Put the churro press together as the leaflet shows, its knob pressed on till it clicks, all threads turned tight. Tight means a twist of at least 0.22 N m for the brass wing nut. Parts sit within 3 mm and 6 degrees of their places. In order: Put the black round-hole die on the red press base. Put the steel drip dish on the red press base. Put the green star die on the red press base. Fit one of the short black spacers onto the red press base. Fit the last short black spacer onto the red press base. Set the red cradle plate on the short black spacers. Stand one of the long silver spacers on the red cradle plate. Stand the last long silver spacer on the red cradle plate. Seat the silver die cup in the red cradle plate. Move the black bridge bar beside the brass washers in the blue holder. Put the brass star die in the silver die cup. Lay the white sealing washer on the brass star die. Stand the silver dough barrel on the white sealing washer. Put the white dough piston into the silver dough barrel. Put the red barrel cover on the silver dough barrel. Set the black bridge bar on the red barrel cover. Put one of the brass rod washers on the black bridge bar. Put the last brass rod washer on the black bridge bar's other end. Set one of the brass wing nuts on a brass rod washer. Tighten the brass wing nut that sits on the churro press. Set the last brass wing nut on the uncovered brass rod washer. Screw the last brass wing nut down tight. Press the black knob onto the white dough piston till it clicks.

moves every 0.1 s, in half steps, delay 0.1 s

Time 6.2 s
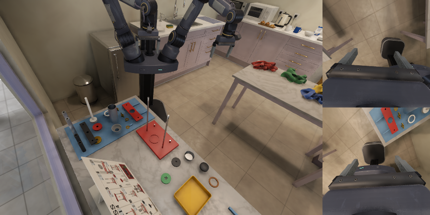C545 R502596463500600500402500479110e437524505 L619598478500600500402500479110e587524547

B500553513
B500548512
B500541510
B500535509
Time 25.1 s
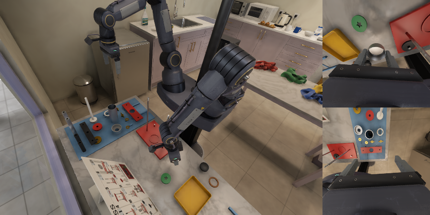C545 R450603420500600500433500574110e502523475 L532670331526596505481500598055e555546337

L396504510500478500500
L396504513500478500500
L400506519499474502500
L417512529499470502500
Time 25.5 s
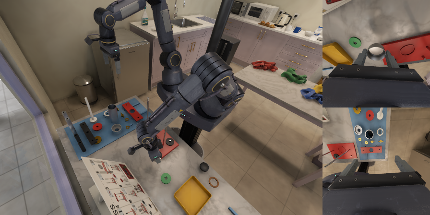C545 R450603420500600500433500574110e502523475 L509671334525596509464500593055e543554340

L441518540499468502500
L478522554499466502500
L517524563500468500500
L546524561502472501500
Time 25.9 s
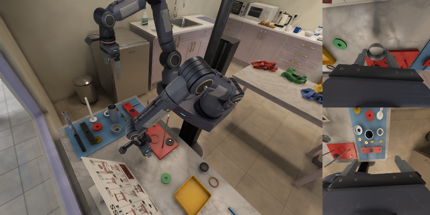C545 R450603420500600500433500574110e502523475 L503676345522597515442501582055e538557344

L557520550502478501500
L547514538500486500500
L532508525500492500500
L516502512
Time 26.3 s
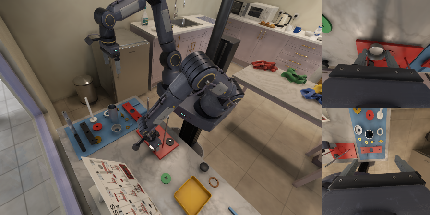C545 R450603420500600500433500574110e502523475 L512680353519597517433500574055e539554345

L508500502
hold
hold
L500498512
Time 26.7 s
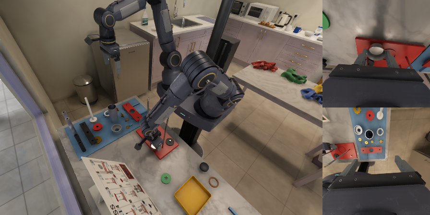C545 R450603420500600500433500574110e502523475 L513680353519597518433500574055e539554345

L499500527
L499502547501500498500
L498502561
L497502558503500499500
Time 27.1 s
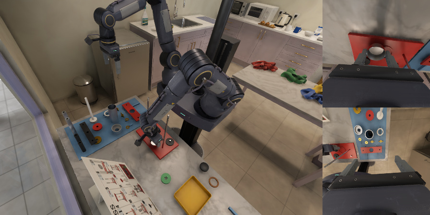C545 R450603420500600500433500574110e502523475 L513680362520596518433500574055e536554350

L499506547503500499500
L501510526
L501514510
L502512501
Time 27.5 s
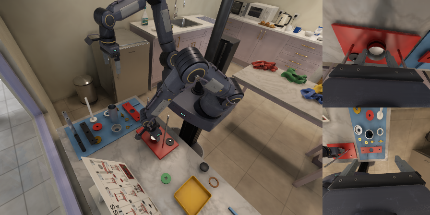C545 R450603420500600500433500574110e502523475 L512683369521596519433500574055e534556353

L503510499
hold
hold
hold
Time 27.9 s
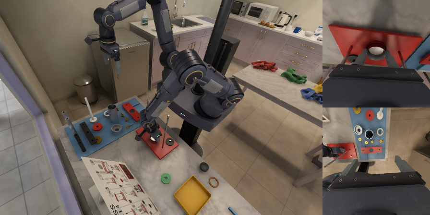C545 R450603420500600500433500574110e502523475 L512684369521596519433500574055e533557353

L500498500500500500513
hold
hold
hold
hold
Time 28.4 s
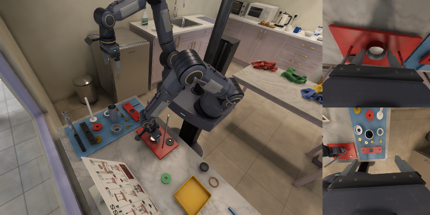C545 R450603420500600500433500574110e502523475 L512684369521596519433500574068e533557353

hold
L503492499
L503480499
L497474498500500500503
L486476497
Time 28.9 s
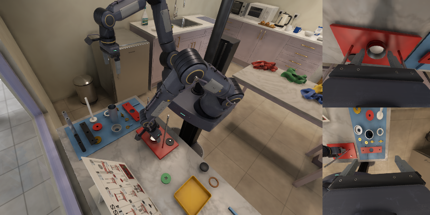C545 R450603420500600500433500574110e502523475 L512681369521596519433500574068e535554353

L463484488499498502500
L437492478498494503500
L421498469495492504500
L415500459494492506500
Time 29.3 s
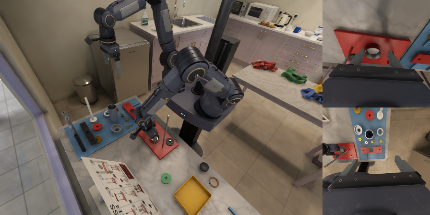C545 R450603420500600500433500574110e502523475 L501679365519596519431500572071e532557353

L435498445493488508500
L463496424490482510500
L498494409487478511500
L526494402487478511500
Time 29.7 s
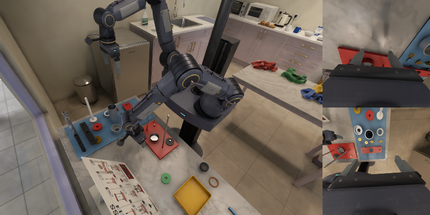C545 R450603420500600500433500574110e502523475 L489678352512598514424500564071e533559350

L545494399485478510500
L555494407485478510500
L561494413483478509500
L566496416484480507500
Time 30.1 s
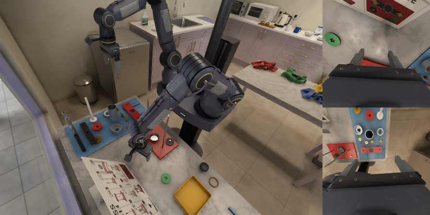C545 R450603420500600500433500574110e502523475 L498677331503600505414500551071e540554344

L573500419484480507500
L581508429484480507500
L585516447485482506500
L585524468489484503500
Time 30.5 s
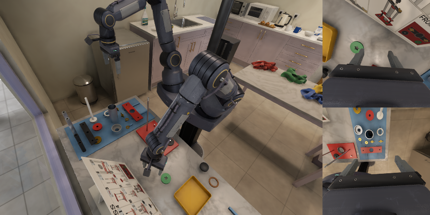C545 R450603420500600500433500574110e502523475 L515678314497600493407500537071e547551340

L569524488492490502500
L547518501495494502500
L526510508
L511504504
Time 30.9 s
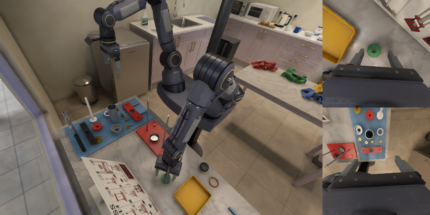C545 R450603420500600500433500574110e502523475 L527683312496599488405500531071e547551338

hold
hold
hold
L500508500
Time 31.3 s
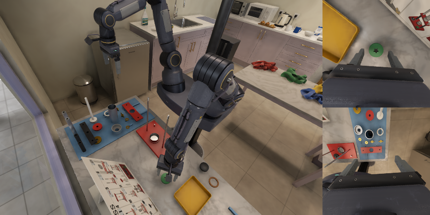C545 R450603420500600500433500574110e502523475 L528683312496599488405500531071e547551338

L502518501
L502528501
L502532501
L502526501
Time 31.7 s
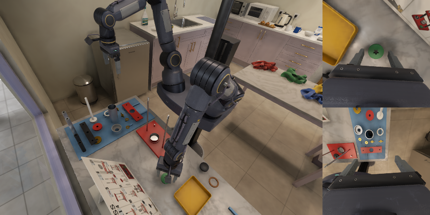C545 R450603420500600500433500574110e502523475 L528689312496599488405500531071e545556336

L502516501
hold
hold
L503498499500500500475
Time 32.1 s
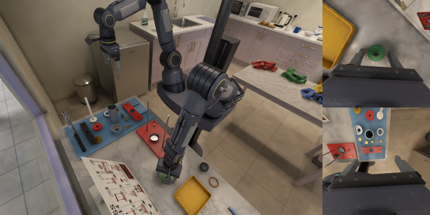C545 R450603420500600500433500574110e502523475 L528691312496599488405500531071e544558336

hold
hold
hold
hold
hold
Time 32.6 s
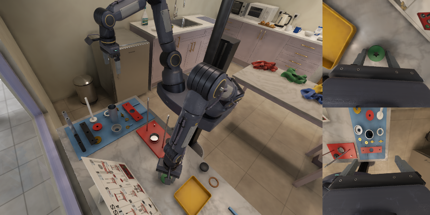C545 R450603420500600500433500574110e502523475 L528691312496599488405500531049e544558336

L502498501
L502486501
L501472503
L507456508
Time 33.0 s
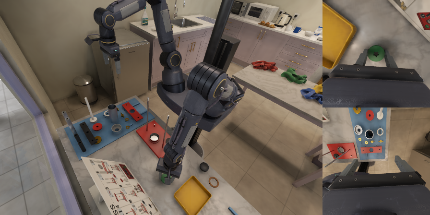C545 R450603420500600500433500574110e502523475 L528689312496599488405500531049e545555337

L513442517500498500500
L523426532
L528416544500498500500
L533410548500496500500
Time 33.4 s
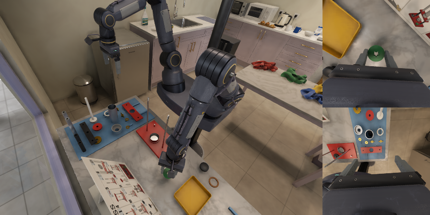C545 R450603420500600500433500574110e502523475 L531676317496599488405500530049e553542345

L534408549
L537408548501496498500
L534408549501496498500e588436564
L532408553500496500500
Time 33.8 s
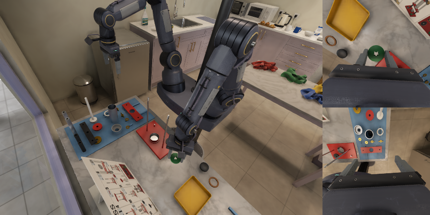C545 R450603420500600500433500574110e502524475 L538656327497599488404500527049e569526359

L529414558500496500500
L518424570501496498500
L506436584501496498500
L492454596500496500500
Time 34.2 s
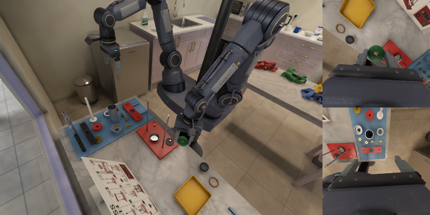C545 R450603420500600500433500574110e501524475 L543639341497599488403500524049e590518370

L482472600500496500500
L471484605500496500500
L467494603500496500500
L464500604
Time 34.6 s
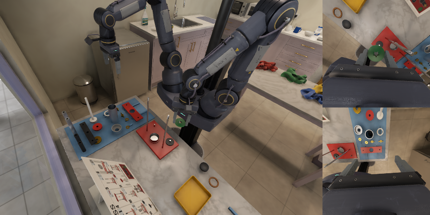C545 R450603420500600500433500574110e501524475 L538633363497599487402500521049e591517379

L463504603502496501500
L458522595
L456544583502496501500
L453570559502496501500
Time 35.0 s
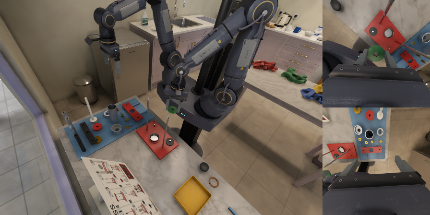C545 R450603420500600500433500574110e501524475 L530637383498599487402500519049e580519392

L454588533502496501500
L457598510502496501500
L462600499502496501500
L464598494502496501500
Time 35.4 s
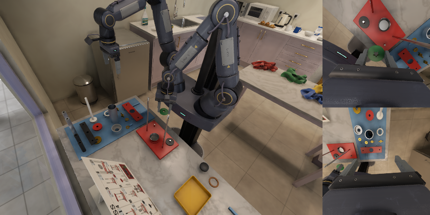C545 R450603420500600500433500574110e501524475 L521655390499599487401501516049e556530401

L470586492
L479560493501498503500
L489538496
L497518498
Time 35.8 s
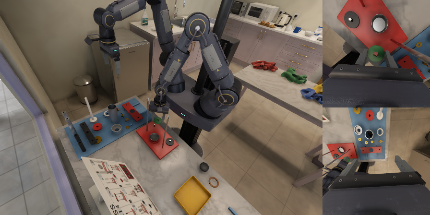C545 R450603420500600500433500574110e502524475 L515671389499599488401500514049e542540402

hold
hold
hold
L497508505
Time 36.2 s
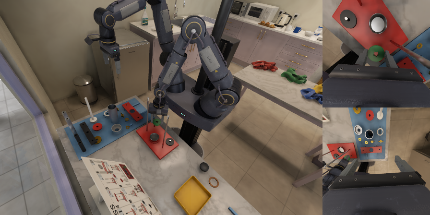C545 R450603420500600500433500574110e501524475 L514673388498599488401500514049e541541402

L492520509
L488532514
L488536514
L492528509
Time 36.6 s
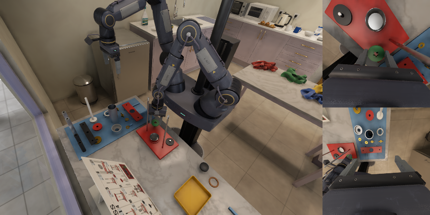C545 R450603420500600500433500574110e501524475 L511679391499599488401500514049e537547405

L498520503
L502514501
L504510500
L503504499
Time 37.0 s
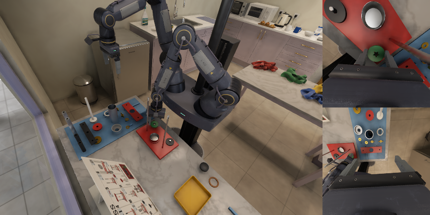C545 R450603420500600500433500574110e501524475 L511683392498599488401500514049e534550405

hold
hold
L502506501
L502514501
L503518499
